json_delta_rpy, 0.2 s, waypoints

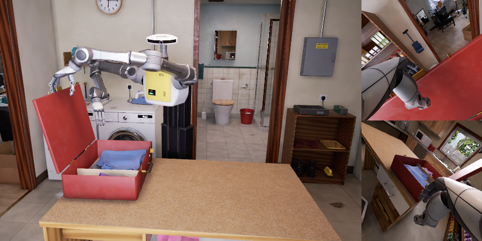R 395 -284 188, 7 12 -99, 57 81 14, 44, tips 14 21 134, 25 81 135, 6 81 135, -11 82 132. L 775 -113 470, 5 -7 -100, -51 86 -9, 61, tips 12 -12 134, 25 -89 135, 7 -90 135, -12 -90 132. Base. Camera 1660 1205 729, -80 -53 -27, -55 83 1

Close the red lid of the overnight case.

{"right": {"position": {"x": -0.2, "y": 0.8, "z": 0.3}, "rotation": {"roll": 0.2, "pitch": -0.3, "yaw": 0.3}, "thumb": {"thumb_x": -0.1, "thumb_y": 0.2, "thumb_z": 0.0}, "index": {"index_x": 0.0, "index_y": -0.1, "index_z": 0.0}, "ring": {"ring_x": 0.0, "ring_y": 0.2, "ring_z": 0.0}}, "left": {"position": {"x": -8.3, "y": 16.1, "z": 4.0}, "rotation": {"roll": 0.0, "pitch": 0.1, "yaw": 0.0}, "grip": 0.56, "thumb": {"thumb_x": 0.0, "thumb_y": -2.7, "thumb_z": 0.0}, "index": {"index_x": 0.0, "index_y": -0.1, "index_z": 0.0}, "middle": {"middle_x": 0.0, "middle_y": 0.7, "middle_z": 0.0}, "ring": {"ring_x": 0.0, "ring_y": -0.4, "ring_z": -0.5}}}
